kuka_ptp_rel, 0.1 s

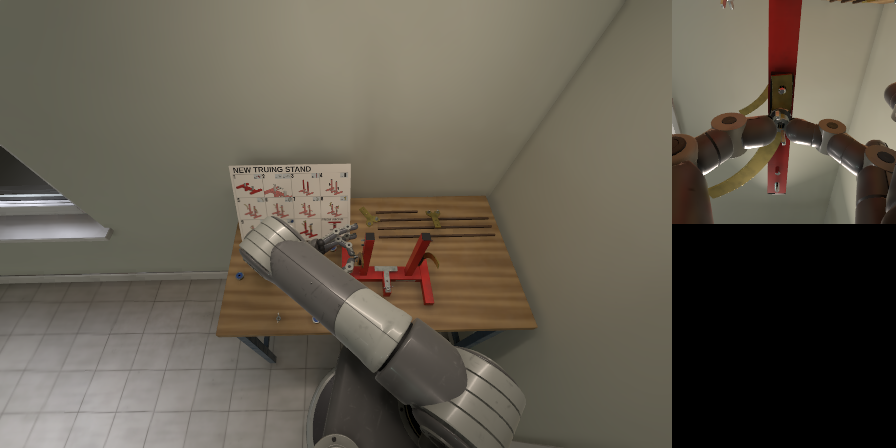R joints -63 86 -9 73 -85 125 26, 436 209 148, 24 -97 0, 97 24 0, 7, tips 0 -18 158, 30 94 176, 0 12 161, -30 94 177. Torso joints 974. Base. Camera 9 172 980, 54 12 -83, 22 -98 0

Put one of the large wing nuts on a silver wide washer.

PTP_REL {A1 -0.05, A2 0.05, A3 -0.04, A4 -0.12, A5 0.00, A6 0.08, A7 -0.12}
GRIP(0.0)
SET_thumb({thumb_x 0.0, thumb_y -4.8, thumb_z 3.2})
SET_middle({middle_x 0.0, middle_y 6.4, middle_z 3.6})
